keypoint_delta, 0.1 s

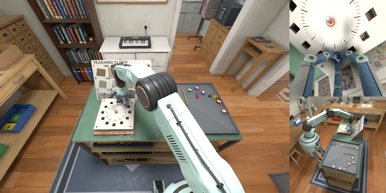R -151 633 488, -4 99 -9, -37 7 93, 25, tips 0 -22 147, 14 8 146, -20 12 146. Base. Head 0 50. Camera 702, 0 77 64, 100 0 0

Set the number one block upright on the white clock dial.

R500500500502500494498500506t500496500i504502500m496501500 E500500
